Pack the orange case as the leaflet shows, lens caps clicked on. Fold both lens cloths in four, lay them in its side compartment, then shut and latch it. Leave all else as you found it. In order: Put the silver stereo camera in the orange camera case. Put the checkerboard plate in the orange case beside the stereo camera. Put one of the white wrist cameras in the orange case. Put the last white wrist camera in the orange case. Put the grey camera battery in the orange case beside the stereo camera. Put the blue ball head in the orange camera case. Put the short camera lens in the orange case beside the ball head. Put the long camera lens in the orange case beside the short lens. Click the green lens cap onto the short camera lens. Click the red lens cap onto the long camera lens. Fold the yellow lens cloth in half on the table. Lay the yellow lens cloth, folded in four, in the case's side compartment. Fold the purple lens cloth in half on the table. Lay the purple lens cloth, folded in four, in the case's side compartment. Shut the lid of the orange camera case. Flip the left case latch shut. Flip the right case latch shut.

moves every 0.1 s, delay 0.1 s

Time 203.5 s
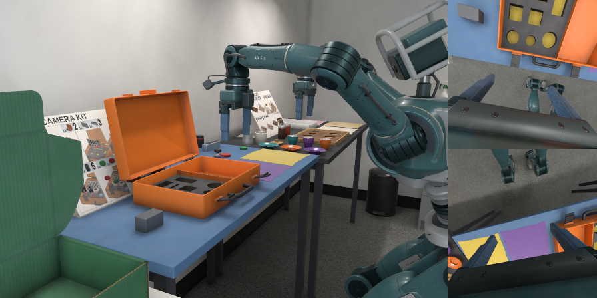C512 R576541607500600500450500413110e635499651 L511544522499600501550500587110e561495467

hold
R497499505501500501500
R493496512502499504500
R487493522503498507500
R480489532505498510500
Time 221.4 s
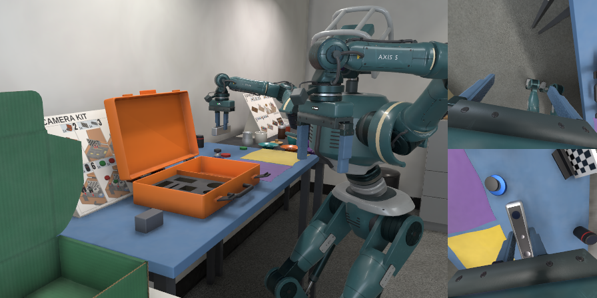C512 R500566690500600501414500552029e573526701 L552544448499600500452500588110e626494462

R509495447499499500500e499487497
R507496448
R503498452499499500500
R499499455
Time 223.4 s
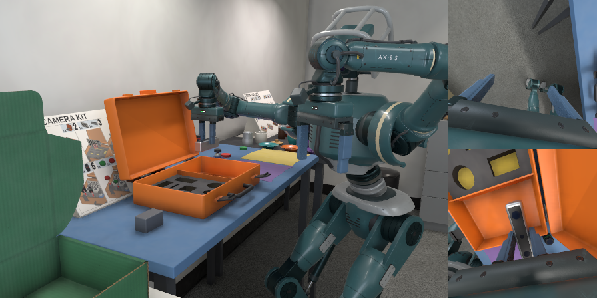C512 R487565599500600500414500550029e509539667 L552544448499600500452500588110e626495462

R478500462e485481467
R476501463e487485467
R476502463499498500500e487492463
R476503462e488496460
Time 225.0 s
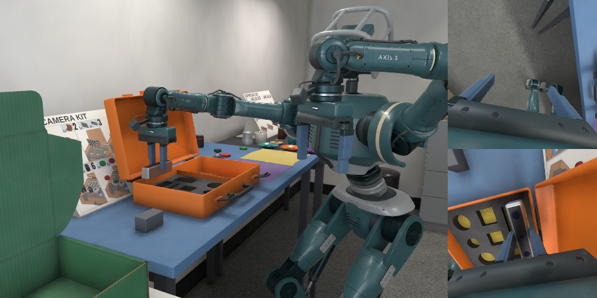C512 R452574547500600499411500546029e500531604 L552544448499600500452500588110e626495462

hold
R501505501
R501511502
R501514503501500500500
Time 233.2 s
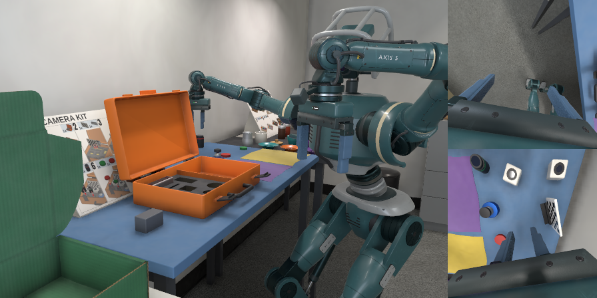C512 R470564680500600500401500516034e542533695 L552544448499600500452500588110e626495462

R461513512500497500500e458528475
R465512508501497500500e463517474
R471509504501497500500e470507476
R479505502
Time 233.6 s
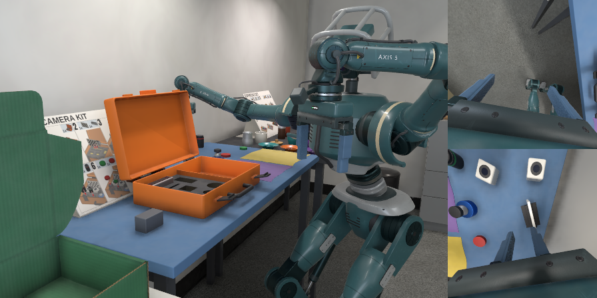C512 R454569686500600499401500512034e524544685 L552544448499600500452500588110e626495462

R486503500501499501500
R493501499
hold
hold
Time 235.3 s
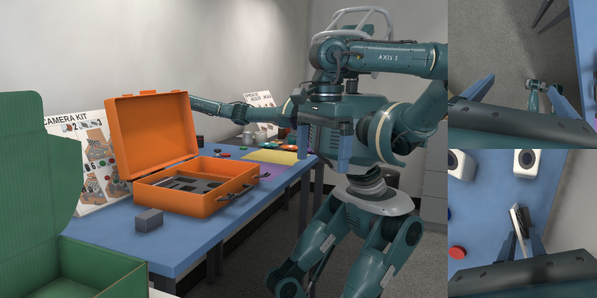C512 R448585687500600501400500509028e521548681 L552544448499600500452500588110e626495462

hold
R500500500500500500494
hold
R500500500500500500494
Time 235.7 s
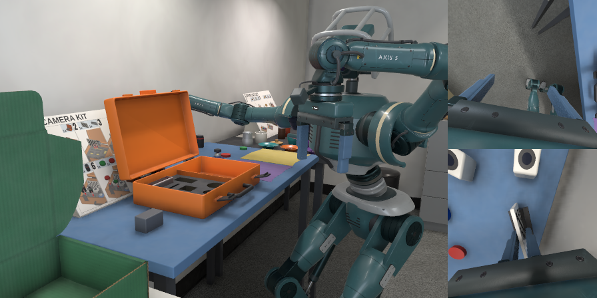C512 R448585687500600500400500509016e521548681 L552544448499600500452500588110e626495462

hold
R500500500500500500497
hold
hold
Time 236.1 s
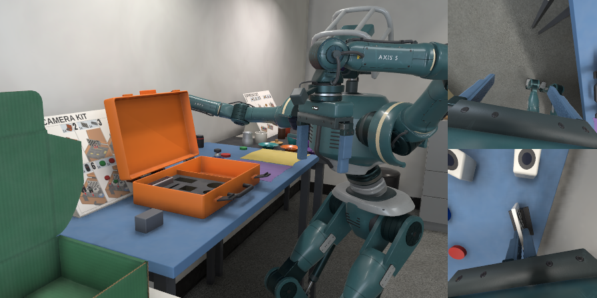C512 R448585687500600501400500509006e521548681 L552544448499600500452500588110e626495462

R500500500500500500497
hold
hold
R500491500500500500504
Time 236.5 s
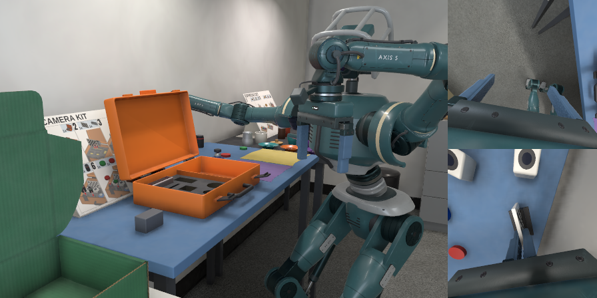C512 R448585687500600501400500509005e521548681 L552544448499600500452500588110e626495462

R500481500
R501473499
R503468498500501500500
R513470496500503500500
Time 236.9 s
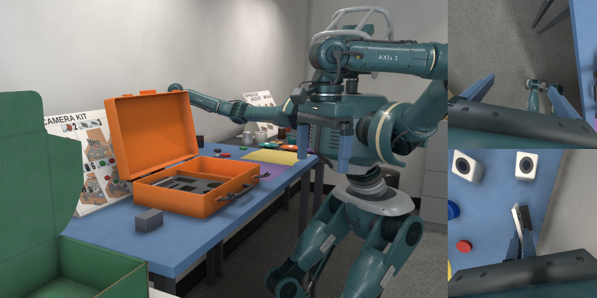C512 R449576687500600501400500509006e520546680 L552544448499600500452500588110e626495462

R525474495500505500500e520490520
R537478492499506500500e535485529
R545481488499506500500e544482531
R548485484499506500500e545481527
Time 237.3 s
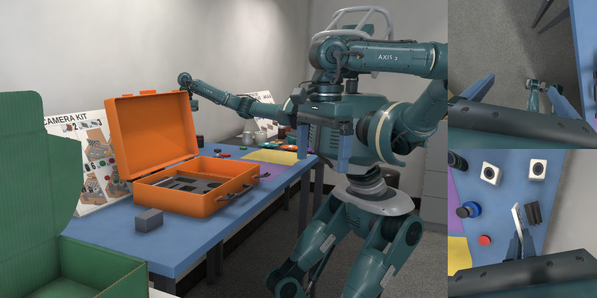C512 R461565684499600501401499516006e528541687 L552544448499600500452500588110e626495462

R546489480499506499500
R542493476499506499500
R538495472499506500500e533478510
R536495467499506500500e531472506
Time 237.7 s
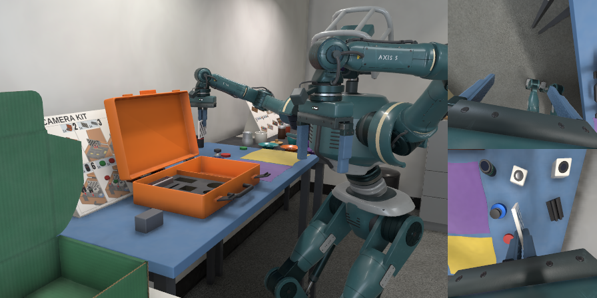C512 R481560675499600501403499525006e546534697 L552544448499600500452500588110e626495462

R535495463499506499500e527470502
R532496460499507500500e523468498
R529496459499507500500e515474496
R523497460499506499500e503486497
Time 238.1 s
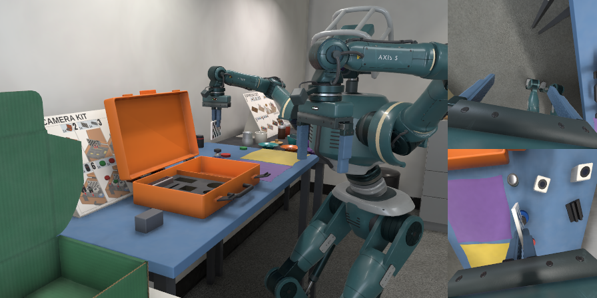C512 R496559659499600501406499534006e558521698 L552544448499600500452500588110e626495462

R517499463499505499500e492496497
R509500465499504500500e483503497
R503500466499503500500e478500494
R498499464e473495490
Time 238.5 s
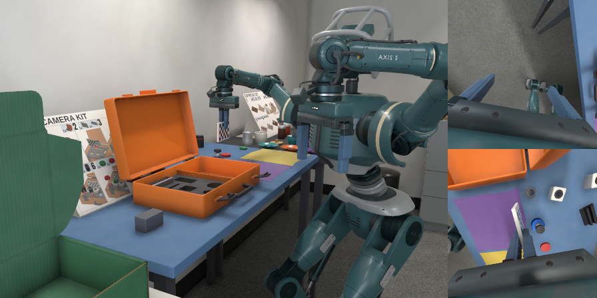C512 R503558643499600501409499541006e555518697 L552544448499600500452500588110e626495462

R495500463499502500500e471493487
R493500465e478479483
R491499466e484467478
R489498464e482468474
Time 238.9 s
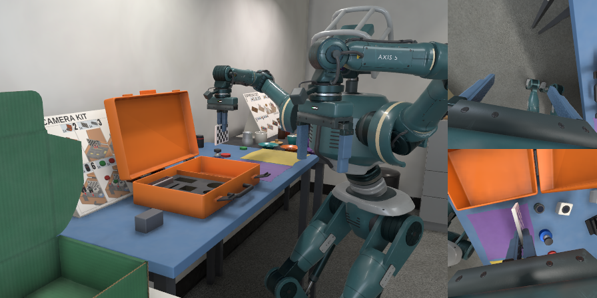C512 R501558628500600501410500543006e544512691 L552544448499600500452500588110e626495462

R486499459499501501500e479468467
R483499454
R482499452500501500500
R480499452500501500500
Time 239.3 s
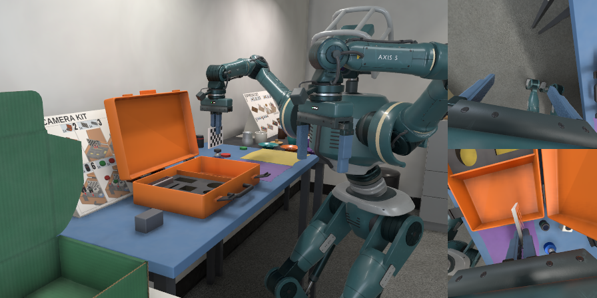C512 R495558609500600501410500544006e535497676 L552544448499600500452500588110e626495462

R478499453499501501500e476486455
R478499454e472500462
R478500456499501501500e469510466
R477500458e470515466
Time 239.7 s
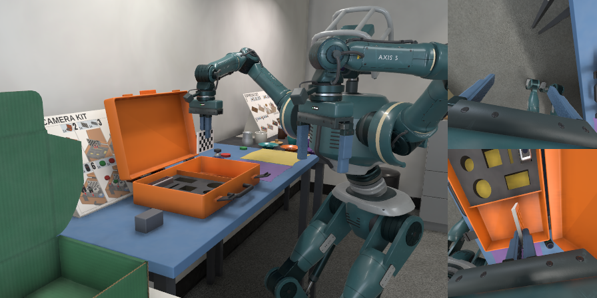C512 R487558588501600500411500545006e523491655 L552544448499600500452500588110e626495462

R475500458e471518464
R477501461e476517465
R483502470e484512471
R487502478e487514479
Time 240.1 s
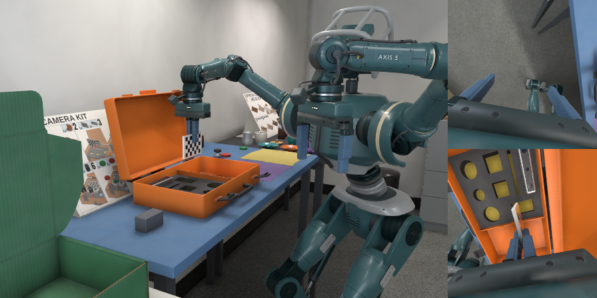C512 R477559570501600500411500545006e511498639 L552544448499600500452500588110e626495462

R489501481e483525484
R489502481e478540485
R492503486500501500500e481540488
R496502494e491521495
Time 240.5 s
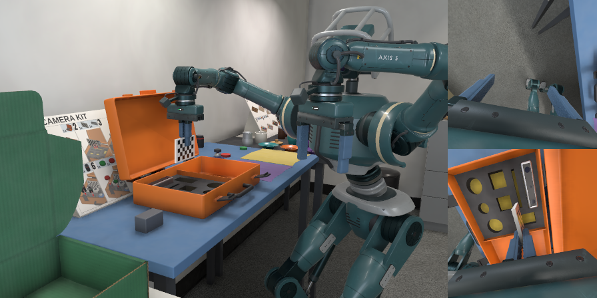C512 R472559562500600500411500546006e504510631 L552544448499600500452500588110e626495462

Re498505499
hold
hold
hold
hold
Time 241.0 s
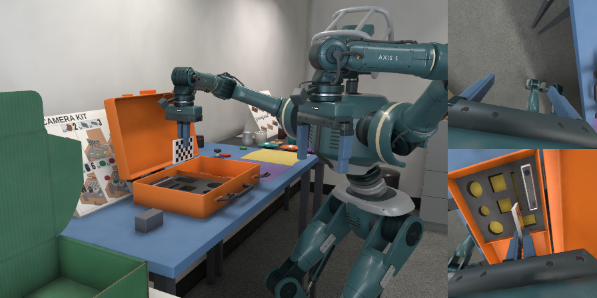C512 R472560561500600500411500546006e501515630 L552544448499600500452500588110e626495462

R500499502 B500500501
R500500504 B501500503
R501500507500501500500 B502501505
R501500509500502500500 B502501507
R501499512500502500500 B503501509
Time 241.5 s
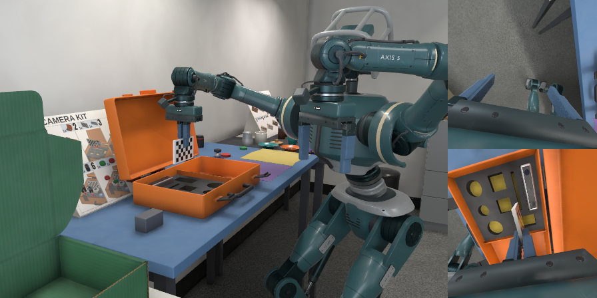C512 R472560561500600499411500546006e501515630 L554544447499600500451500587110e627495462

R501499515500502500500 B504502512
R501500518500503500500 B504502514
R502500520501504499500 B504502516
R502500522501504499500 B505502517
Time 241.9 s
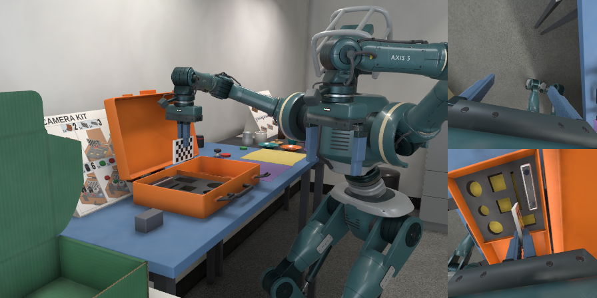C512 R472560561500600500411500546006e499515631 L558544443499600500448500585110e630495461

R502500524500504500500e503505524 B506503519
R502500525500504500500e503506525 B506503520
R503500527500504500500e504506525 B506503521
R503499528500504500500 B507503522
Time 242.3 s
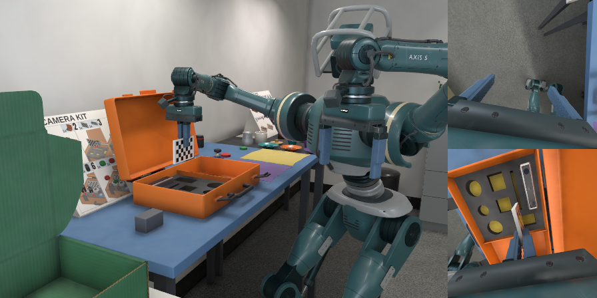C512 R472560562500600500411500547006e495517632 L564544438499600500443500582110e636495460

R502499528500505500500 B507503523
R502500528500505500500 B507503523
R503500529500504500500 B507504523
R503500529501504499500 B507504523
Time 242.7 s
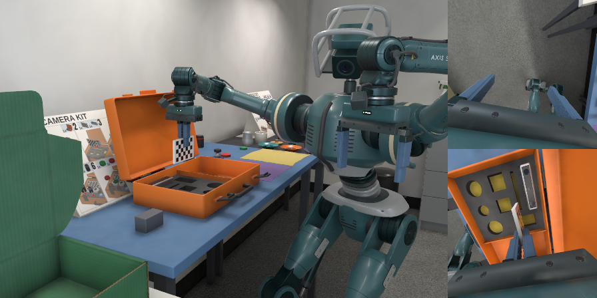C512 R472559562499600499411500546006e492519633 L573544432499600500437500578110e642495459

R503500528501505499500 B506503522
R503500527500505500500 B506503521
R502500527500504500500 B506503521
R502500524500504500500 B506503520
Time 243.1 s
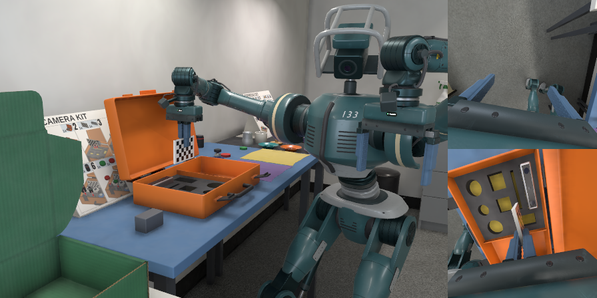C512 R472559562500600499412500547006e489522633 L581544427499600500432500573110e649495459

R502500523500504500500 B506502518
R502500521500503500500 B505502517
R502500519500503499500 B504502515
R502499516 B504502513
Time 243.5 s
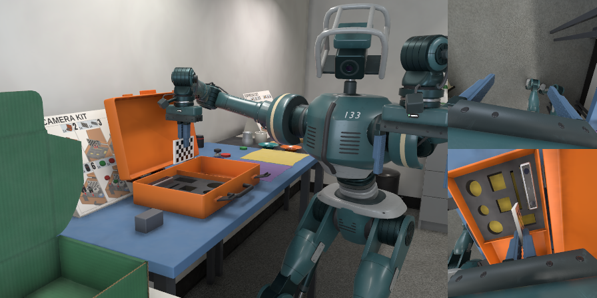C512 R472560562500600499411500546006e488525633 L588544424499600500428500569110e654495459

R501499513501502500500 B503502511
R500500511501502500500 B503501509
R501500508 B502501507
R501500505500501500500 B501501504
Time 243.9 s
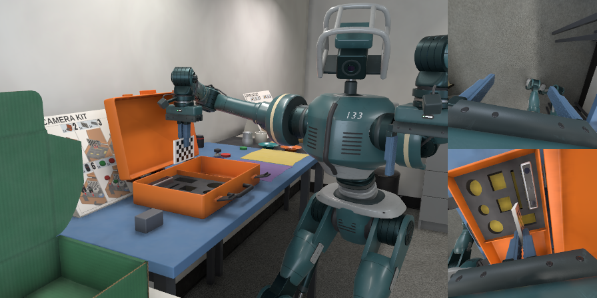C512 R472559562500600500411500546006e487528632 L592544422499600500426500567110e657495459

hold
R500500501
hold
hold
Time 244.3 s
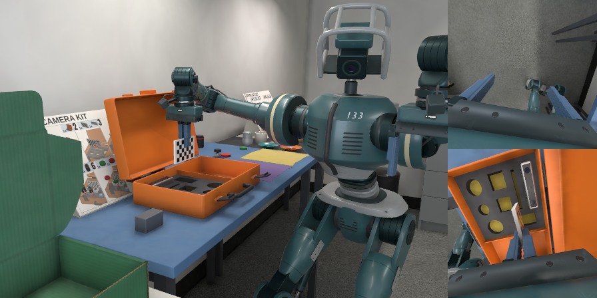C512 R472560562500600500412500547006e487528632 L593544422499600499426500567110e658495459

hold
R496500494
R492500487e497487489
R488502479e496481483
R485503474e496479480
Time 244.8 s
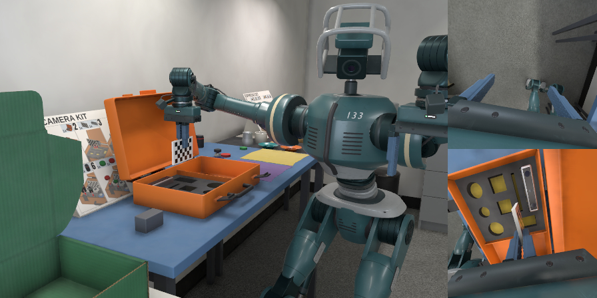C512 R470560559500600500412500547006e486526629 L593544422499600499426500567110e658495459

R485505475e496480478
R486507478e497483480
R489511483499499501500e499487485
R492514488e498495489
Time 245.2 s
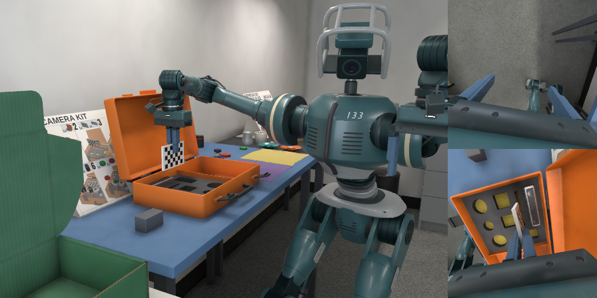C512 R464562548501600501412500547006e484517620 L593544421499600499426500567110e658495459

R495517492
R497519495
R499516497
R500511499
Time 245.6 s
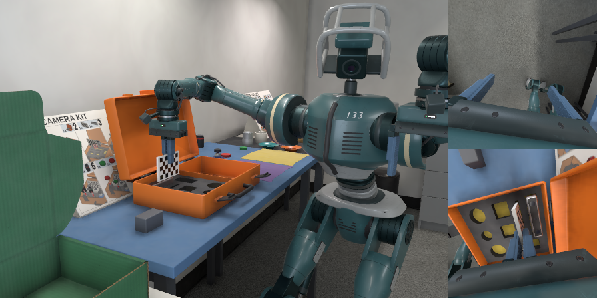C512 R462570544500600500411500546006e483517616 L593544421499600499426500567110e658495459

R500506500
hold
hold
hold
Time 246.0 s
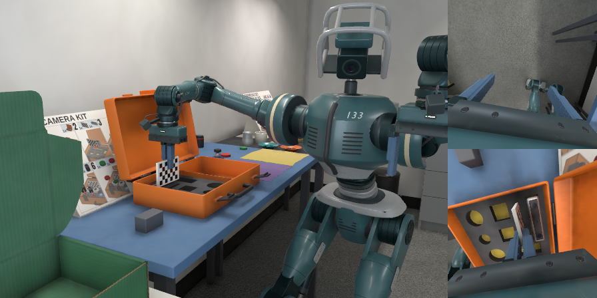C512 R462573544500600500411500546006e483517616 L593544421499600499426500567110e658495459

R500501500
R501503500
R501504500
R500504500
R500505500
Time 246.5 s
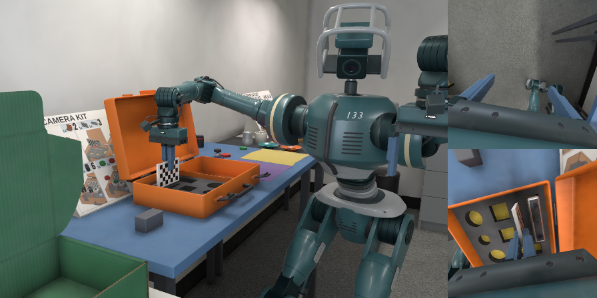C512 R462574544500600500411500546006e483518616 L593544421499600499426500567110e658495459

R500505500e501495498
R500505500
R500504499
R500505500
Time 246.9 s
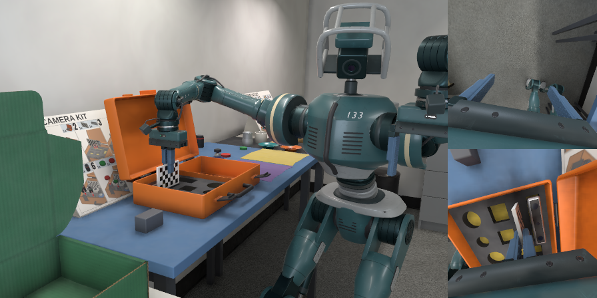C512 R462577544500600500411500546006e483517616 L593544421499600499426500567110e658495459

R500505500
R501505500
R500506501501500500500
R500500500
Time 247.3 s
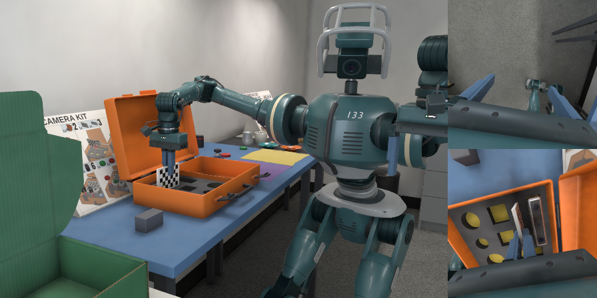C512 R462578544499600499411500546006e483517616 L593544422499600499426500567110e658495459

hold
R500499500500500500500
hold
hold
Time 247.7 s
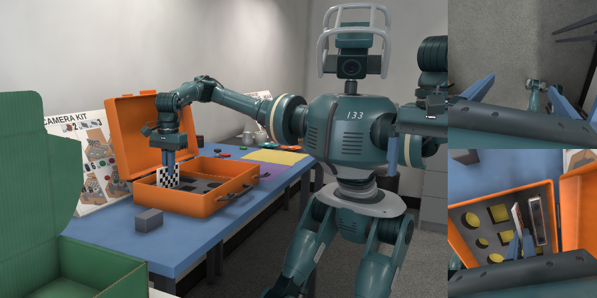C512 R462578544500600500411500546006e483517616 L593544421499600500426500567110e658495459

hold
hold
R501499501
R501499502
R501499501
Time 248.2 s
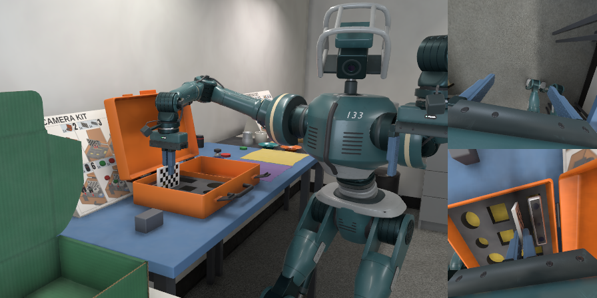C512 R462578544500600500411500546006e483517616 L593544421499600499426500567110e658495459

R500500500501500500500
R500503500
R500505500
R500505500
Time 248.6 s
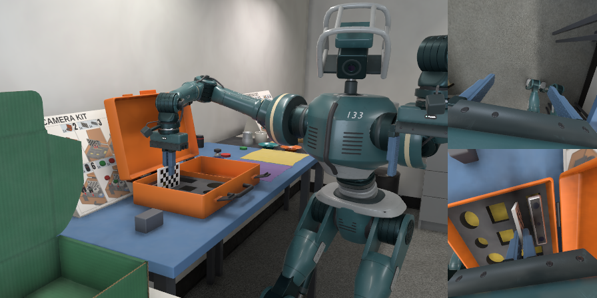C512 R462578544500600500411500546006e483517616 L593544421499600499426500567110e658495459

R500505500
R500504500
R500503500
R500503500
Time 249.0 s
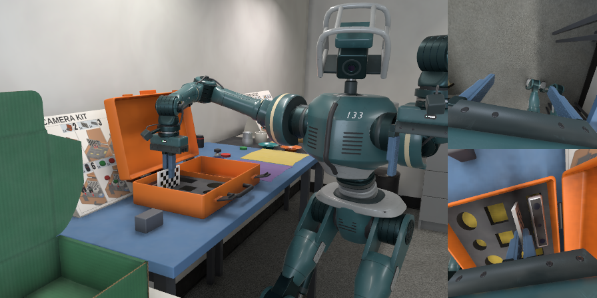C512 R462580544500600500411500546006e483517616 L593544421499600499426500567110e658495459

R500504500
R500504500
R500504500
R500505500
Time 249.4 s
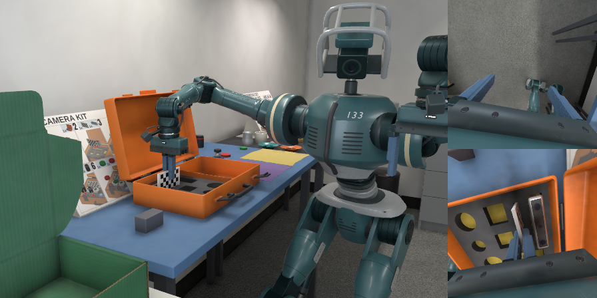C512 R462582544500600501411499546006e483518616 L593544422499600499426500567110e658495459

R500500501
R500499501
hold
hold
